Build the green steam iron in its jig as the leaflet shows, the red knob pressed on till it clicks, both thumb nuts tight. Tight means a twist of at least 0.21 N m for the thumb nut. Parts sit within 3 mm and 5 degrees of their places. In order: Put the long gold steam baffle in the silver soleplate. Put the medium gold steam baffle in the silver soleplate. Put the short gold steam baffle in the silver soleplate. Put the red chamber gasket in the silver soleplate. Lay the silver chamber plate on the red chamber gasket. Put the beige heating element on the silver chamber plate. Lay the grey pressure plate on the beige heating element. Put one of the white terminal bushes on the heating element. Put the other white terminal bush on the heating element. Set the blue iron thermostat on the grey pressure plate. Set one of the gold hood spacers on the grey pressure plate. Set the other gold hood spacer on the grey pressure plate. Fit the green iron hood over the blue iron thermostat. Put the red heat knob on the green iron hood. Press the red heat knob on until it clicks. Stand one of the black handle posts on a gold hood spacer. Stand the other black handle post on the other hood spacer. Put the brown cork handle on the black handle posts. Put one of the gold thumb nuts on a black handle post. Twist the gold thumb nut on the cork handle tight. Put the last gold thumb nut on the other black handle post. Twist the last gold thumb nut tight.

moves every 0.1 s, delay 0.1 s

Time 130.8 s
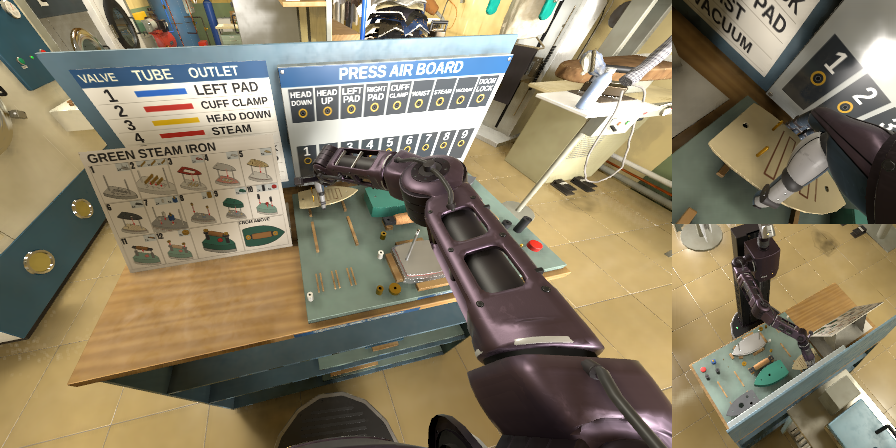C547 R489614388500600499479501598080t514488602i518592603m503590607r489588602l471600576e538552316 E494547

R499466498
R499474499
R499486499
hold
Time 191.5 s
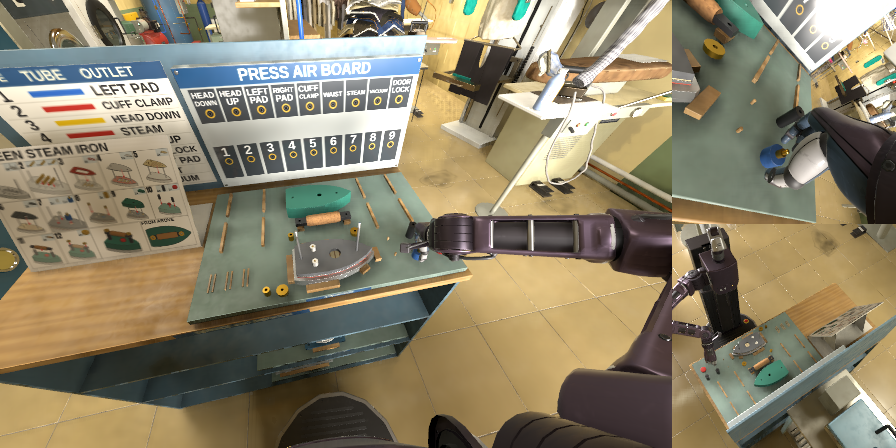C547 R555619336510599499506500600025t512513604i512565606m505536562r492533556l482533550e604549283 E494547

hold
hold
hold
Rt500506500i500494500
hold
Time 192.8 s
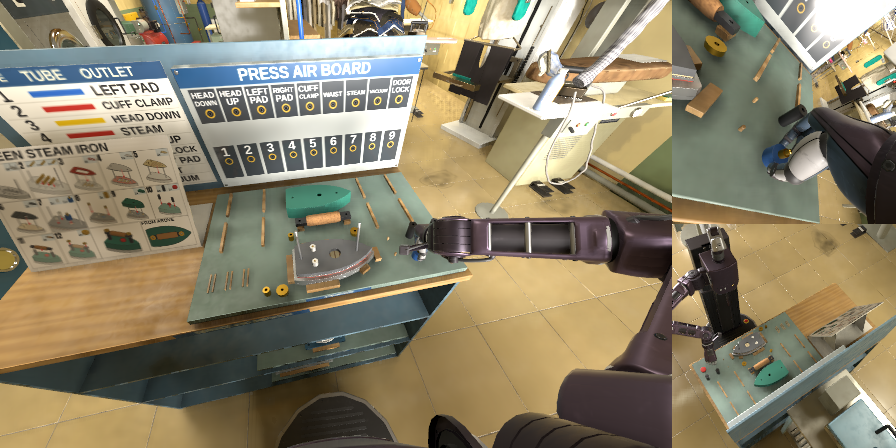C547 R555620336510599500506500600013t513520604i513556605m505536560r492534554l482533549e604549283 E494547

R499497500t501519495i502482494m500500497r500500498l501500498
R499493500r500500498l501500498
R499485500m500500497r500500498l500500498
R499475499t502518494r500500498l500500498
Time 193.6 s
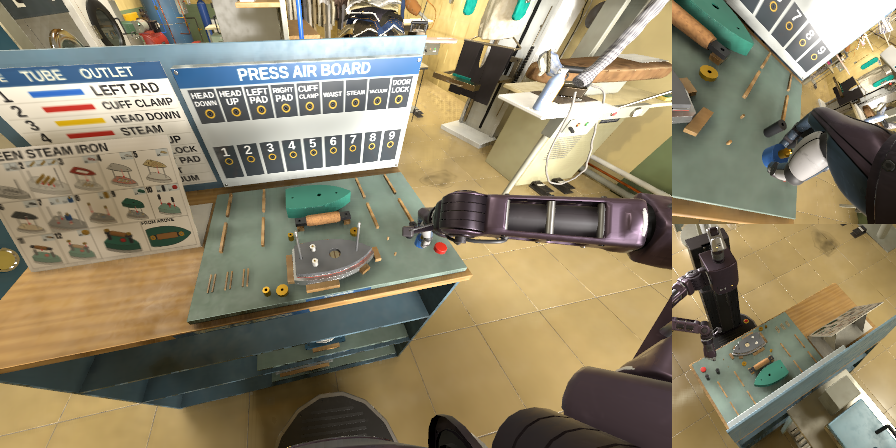C547 R551601336510599500506499600012t513521604i512555605m505537554r492534549l482533544e604542281 E494547

R457459497499494500500e478465519
R450466496500493500500m500501499r499501499l500501499e468456522
R446472495500493500500e460452522
R445474494500493500500e456456520
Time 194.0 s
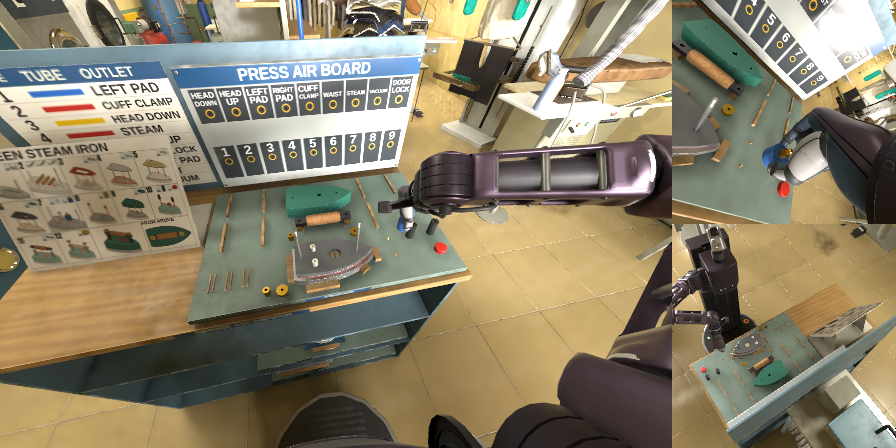C547 R534587335510599500497500600012t513521604i512555605m505537553r491535548l482535543e592526289 E494547

R445475495500493500500e456463518
R445477495500493500500t501518495r500501499e454464513
R445486495500492500500e452472513
R446500495500493500500e453485516
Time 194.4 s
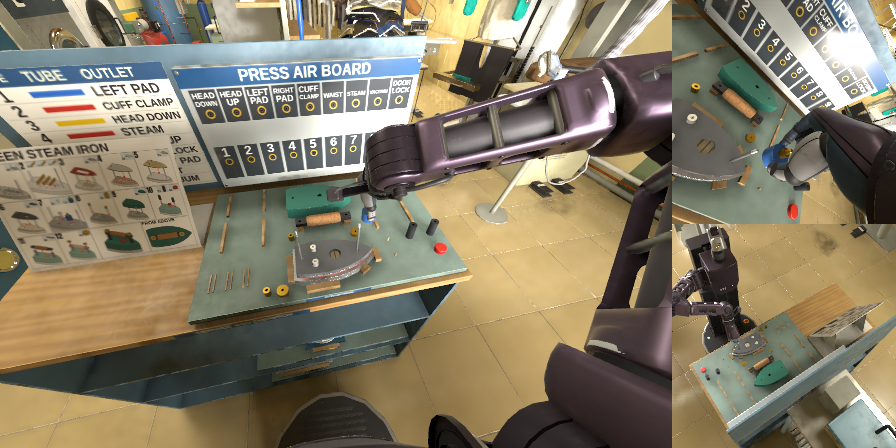C547 R512579333511599501488500599013t513521604i512555605m505537553r491536547l482535543e574513296 E494547

R457520495500494500500e461503521
R473541497e471518523
R488552499500499501500e481528523
R496555499e487534522
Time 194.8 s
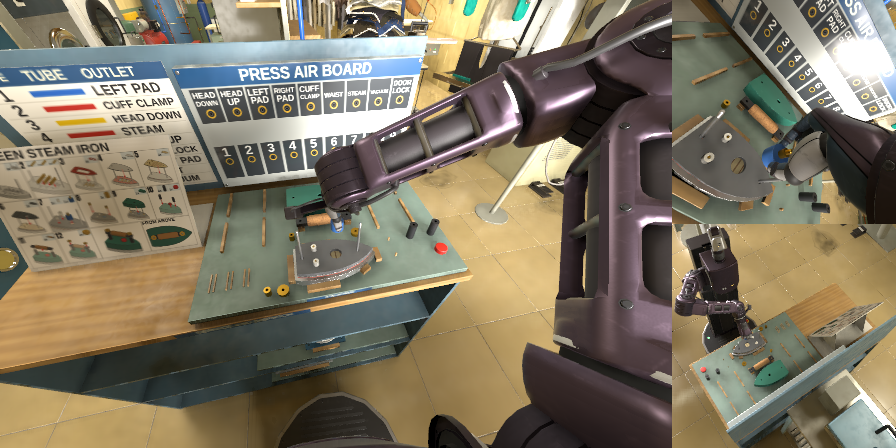C547 R501592332511599502483500598013t513521604i512555605m505537553r491536547l482535542e561517304 E494547

R499545499e491529517
R500532498
R499518498
hold
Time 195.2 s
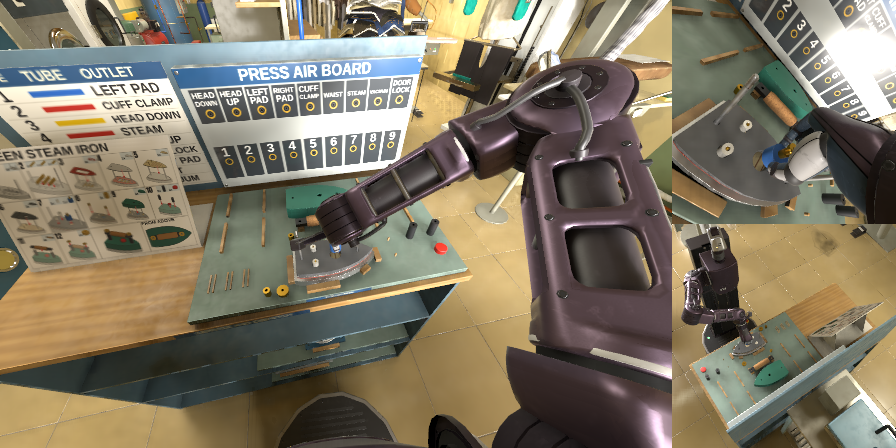C547 R500606332510599502483500598013t513521604i512555605m505537553r491536547l482535543e558526309 E494547

R499502499
hold
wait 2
R499503499
R499507499
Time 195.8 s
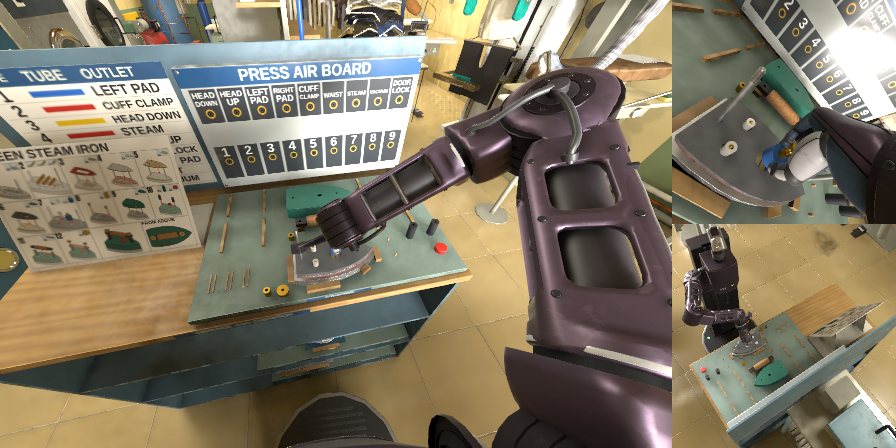C547 R500607332510599502483500598013t513521604i512555605m505537553r491536547l482535542e558527310 E494547

R499506499
R499503499
hold
hold
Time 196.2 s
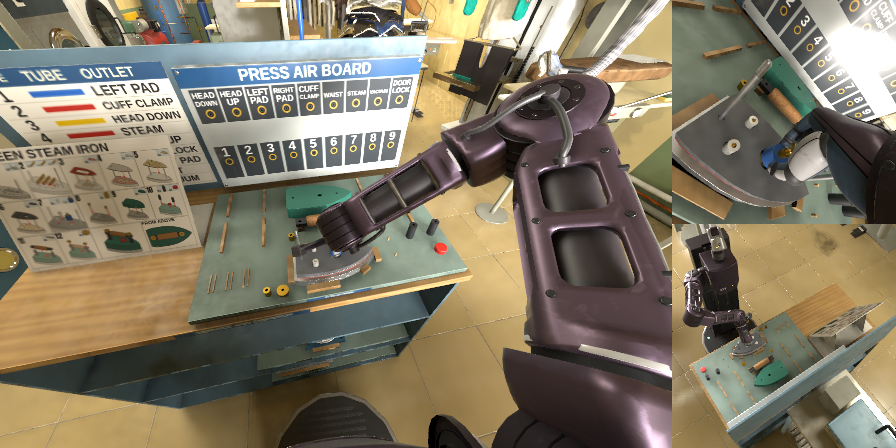C547 R500609332510599502483500598013t513521604i512555605m505537553r491536547l482535542e558529310 E494547

hold
R499499499500499500500
hold
R499500499
hold
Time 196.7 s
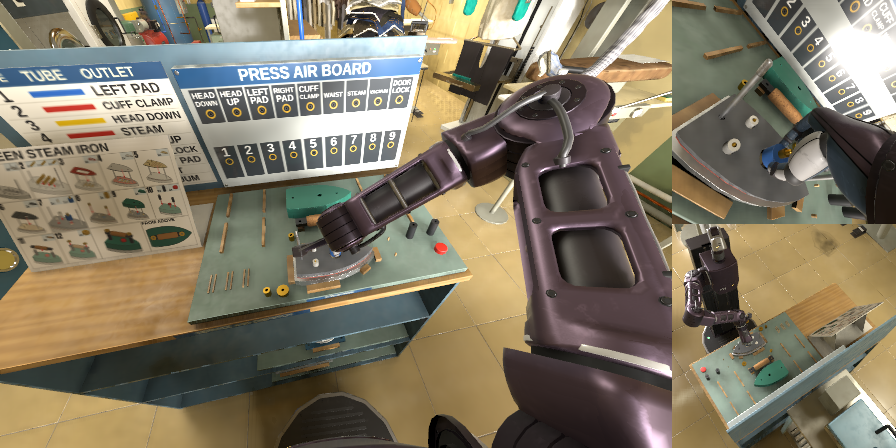C547 R500609332510599502482500598013t513521604i512555605m505537553r491536547l482535543e558529310 E494547

hold
hold
R499502499
R499505499
R499507499
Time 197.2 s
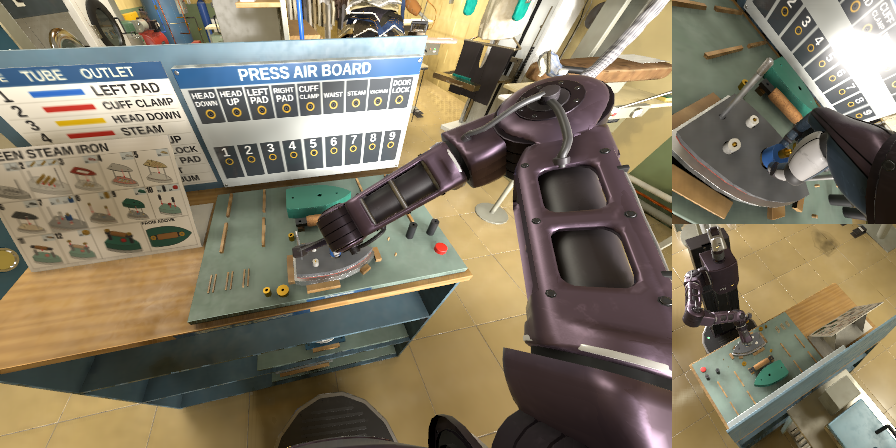C547 R500609332510599502482500598013t513521604i512555605m505537553r491536547l482535543e558529310 E494547

R499506499
R499504499
hold
hold
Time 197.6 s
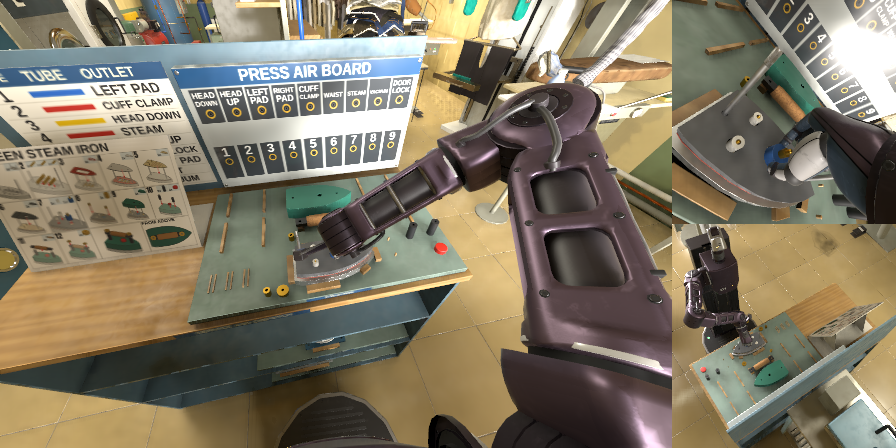C547 R500612332510599502482500598013t513521604i512555605m505537553r491536547l482535542e558531311 E494547

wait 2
Rt500509498i502491498
R499500499t499500500i500499500
Rt500498500i500502500
R499498499t501496500i500504500
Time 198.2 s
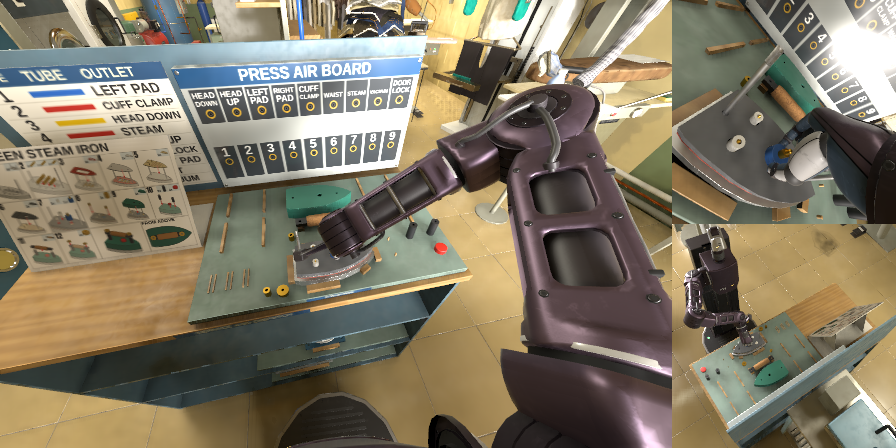C547 R500612332510599502482500598015t512519604i512557606m505537553r491536547l482535543e558531311 E494547

R499490499t501494500i500507500m500499502r500500501l500500501
R499481498m500500505r500498505l500498504
R499477498t500498500m500500505r500498505l500499503
R499478499m500500505r500498503l501498503
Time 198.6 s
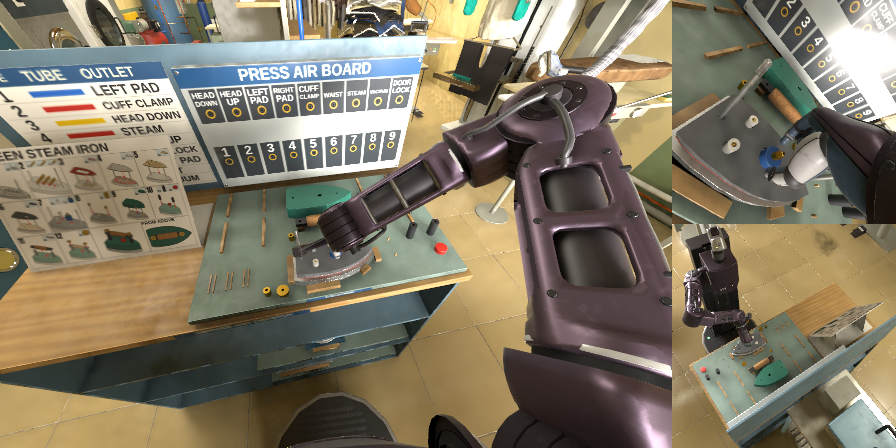C547 R501606332510599502482500598024t513514604i512564606m505537557r492534551l482533546e559527309 E494547

R499486499m500500504r500500504l501499504
Rm500500504
hold
Rr500500501
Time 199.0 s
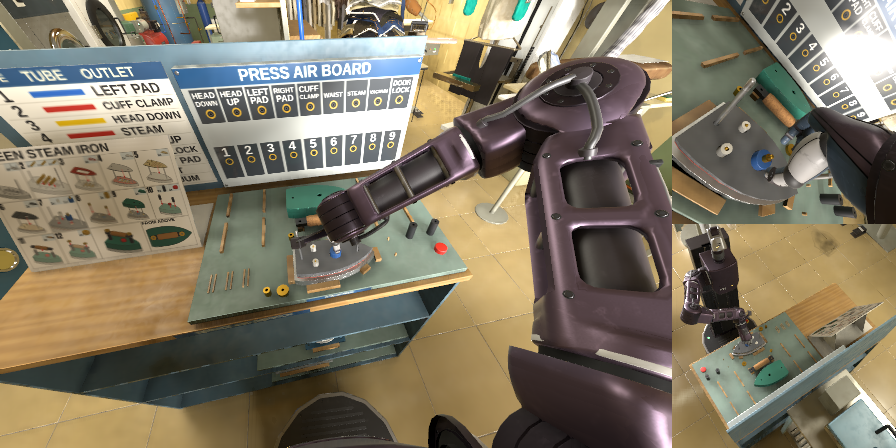C547 R501603332510599502482500598023t513514604i512564606m505537562r492534555l482532549e560525308 E494547

hold
R498493499
R498481499
R494467496e499475488
R486457491e494470486
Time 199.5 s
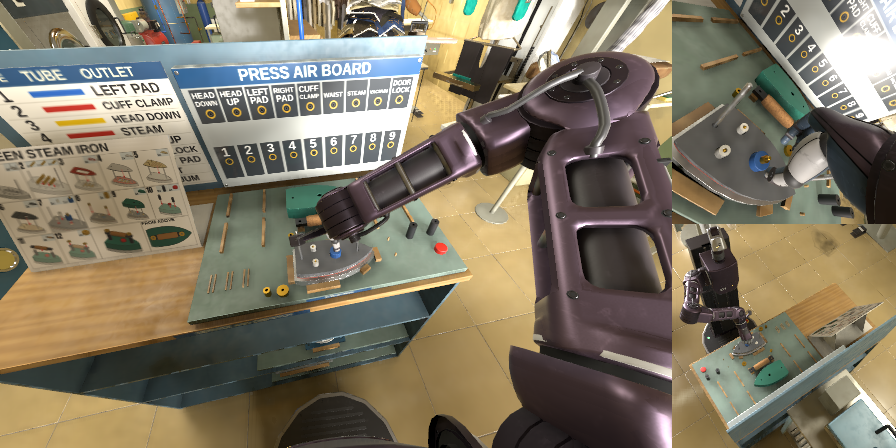C547 R500598332510599502482500598023t513514604i512564606m505537562r492534555l482532549e560520306 E494547

R475457485500497501500e487473488
R464466480499493502500e483480492
R456478476499489504500e476487497
R452489473499488504500t500501500e469492500
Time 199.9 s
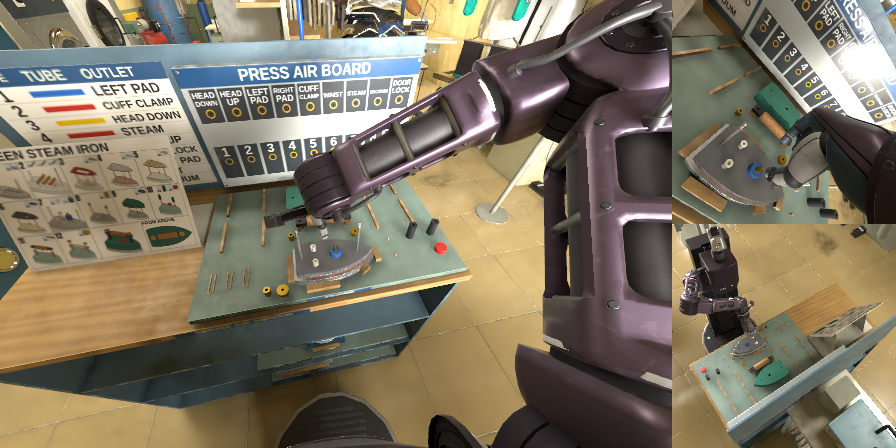C547 R490583326508600502476500597023t513514604i512564606m505537562r492534555l482532549e553511303 E494547

R451496472498489504500
R451502472498489504500
R454511474498490504500
R459525477499492503500
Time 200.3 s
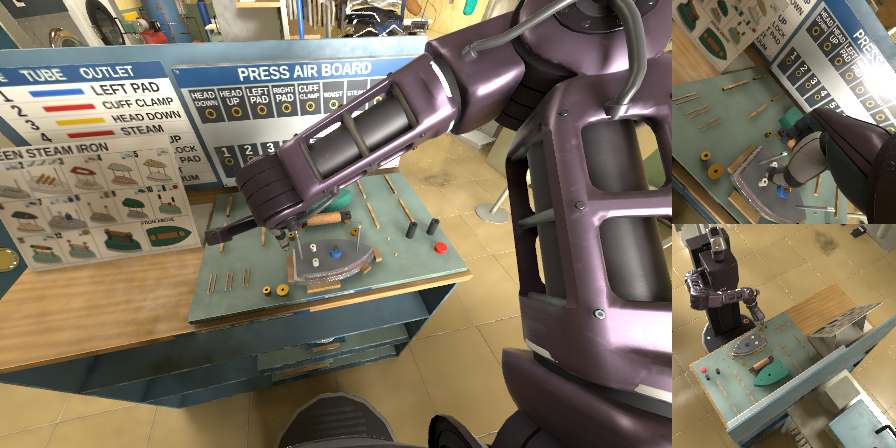C547 R471582315503600501462500592023t513515604i513564606m505537562r492534555l482532549e539512304 E494547

R470539483499494502500
R482549490
R493552496500499501500
R498552498
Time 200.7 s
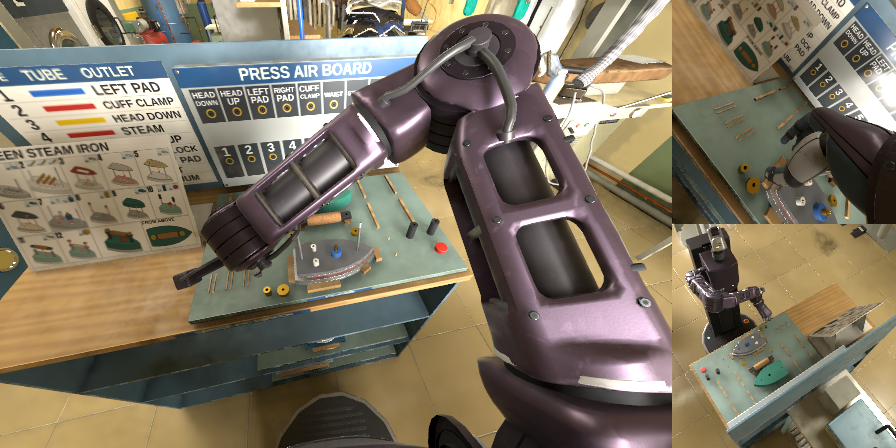C547 R461598310501600500455501589023t513515604i513564606m505537562r492534555l482532549e527523309 E494547

R500544499l500500501e491539512
R500532499e497534510
R500519499
R500508499
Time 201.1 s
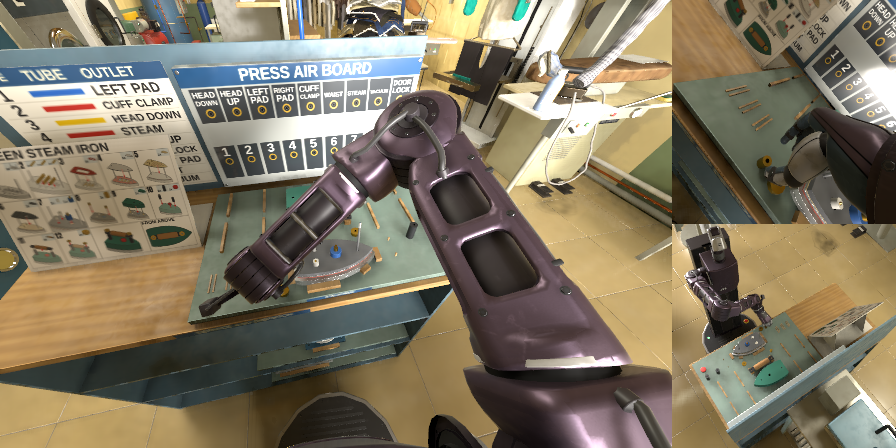C547 R461614310500600500455500589023t513515604i513564606m505537562r492534555l482532550e525536313 E494547

hold
hold
hold
hold
R501506500t500504500i501494499
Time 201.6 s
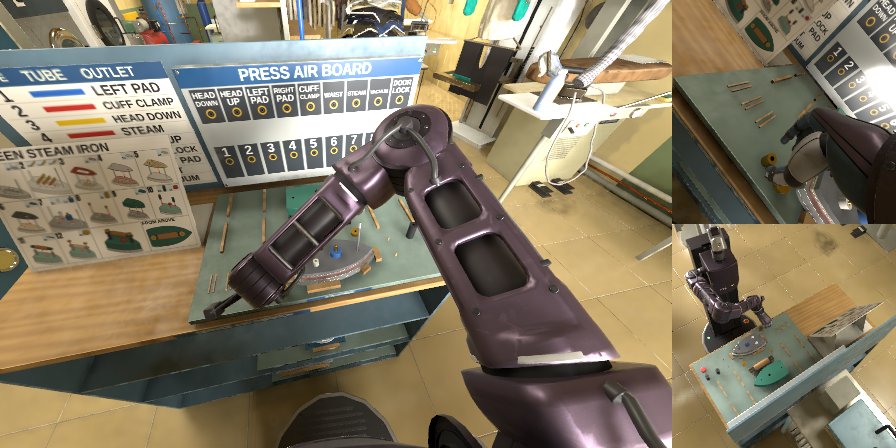C547 R461615310500600500455500589023t513515604i513564606m505537562r492534555l482532550e525536313 E494547

R501512500t501518496i502481495m500500498r500500499l500501498
R501516500t500506499i501493499m500499500r500501500l500501500e500516503
R500514500t501518495i502483495m500500498r500500498l500500499e501518503
R500509500t499493502i499508502m500500501r500500501l500500501
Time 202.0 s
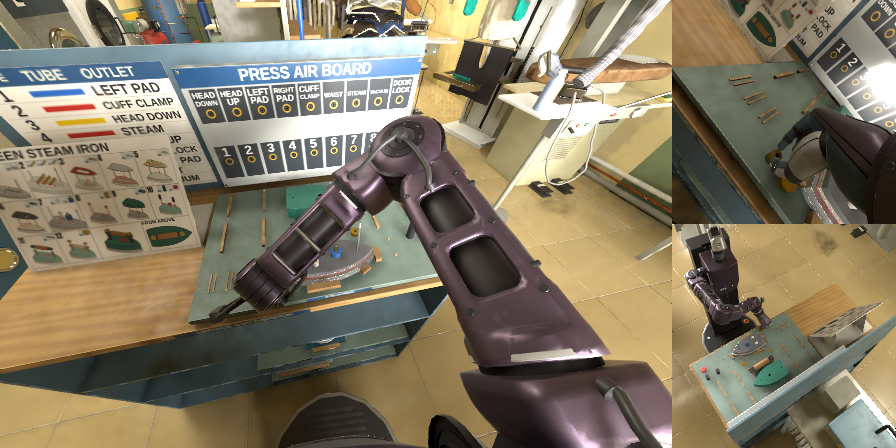C547 R461620310500600500455500589004t514527602i514551603m505536561r492534554l482533550e525541314 E494547

Rt499491502i498510502
Rt499490502i498512502
Rt499496501i499504501
hold
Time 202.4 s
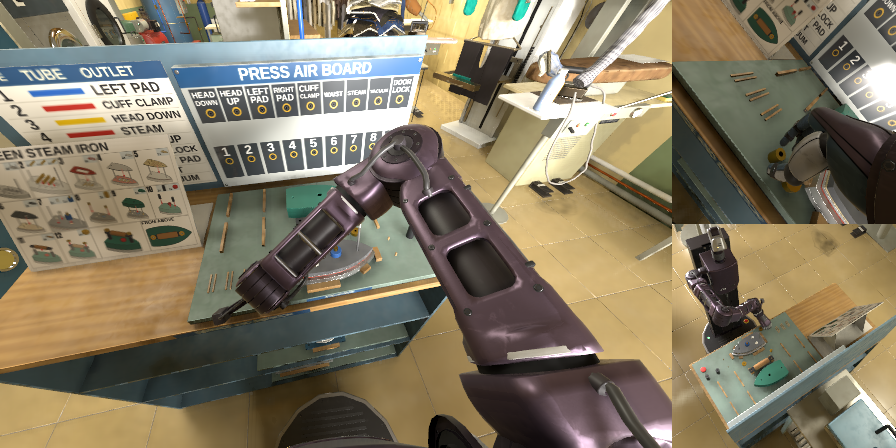C547 R461621310500600500455500589019t512518605i512562605m505537562r492534556l482533550e525543314 E494547

Rt500509500i500494500
Ri500493500
Ri500493500
Rt501506500i501493500
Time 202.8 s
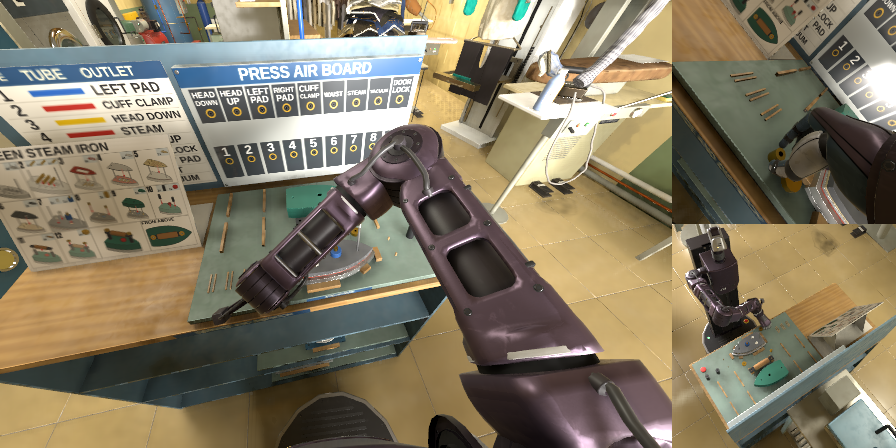C547 R461621310500600500455500590007t512526605i512555606m505537562r492534556l482533550e525542314 E494547

Rt500505500i501493500
Rt500501500
Rt501507497i501492497r500500499l501500499
Rt501514494i502486494m500500497r500500497l501500498
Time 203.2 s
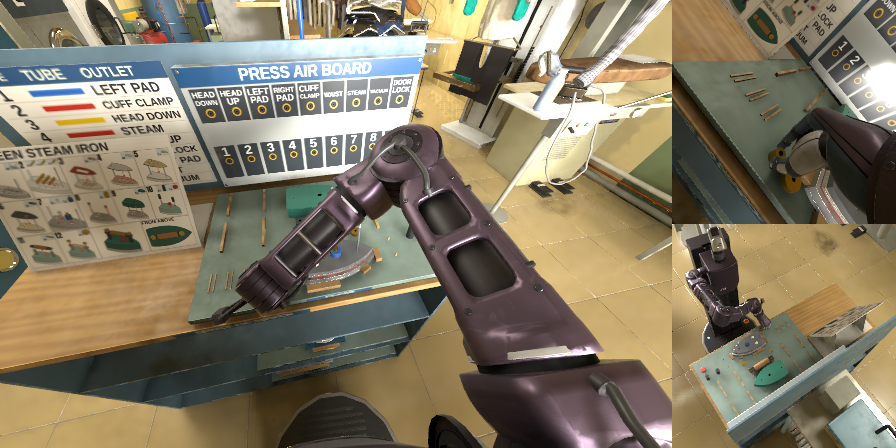C547 R461621310500600500455500590004t512527605i513551606m505537562r492534555l482533550e525542314 E494547

Rt502520492i503483492
Rr500500498l500500498
R499497499m500500497r500500498l500500498
R499493499i503484494r500500498
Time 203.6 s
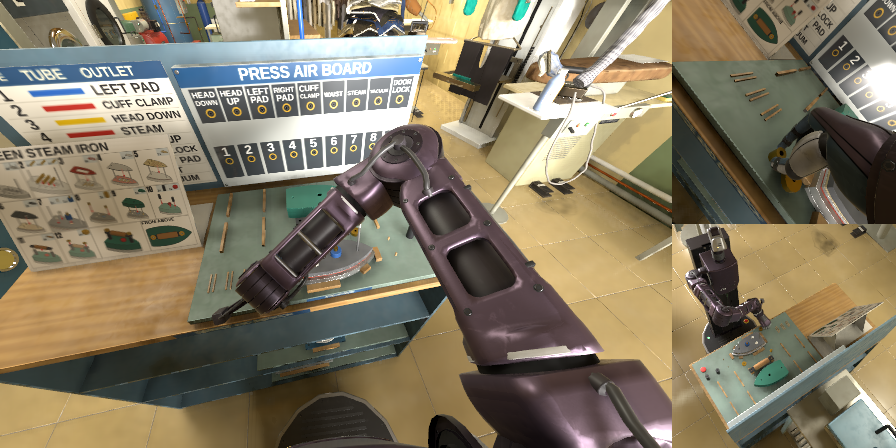C547 R461620310500600500455500590002t512528604i513550605m505537559r492534552l482533547e525542314 E494547

R500486499m500500497r500500498l501500498
R500478499
R501465501t504517494i502483493m500500498r500500498l500500498
R503454502
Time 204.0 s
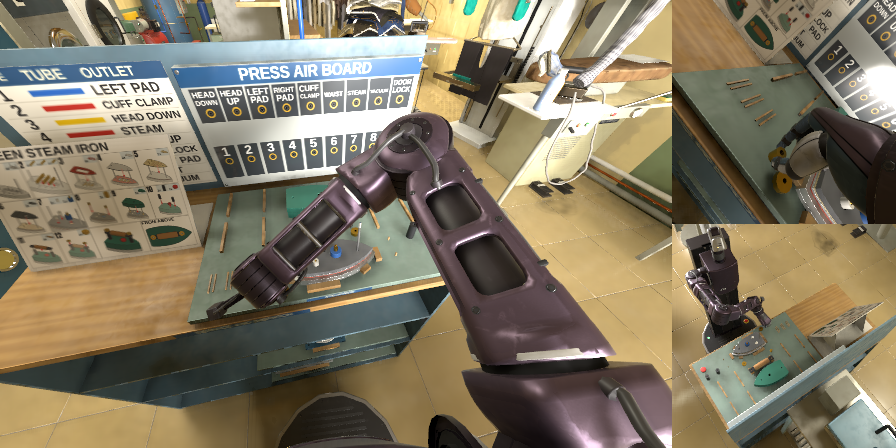C547 R461612310500600500455500590002t511529604i513551605m505537556r492534550l483533545e527536313 E494547

R508448507500502500500m500500498r500501498l500500498
R515449513500505500500
R522453520500509500500
R527459526500513500500m500501499r500501499l500501500e530467487
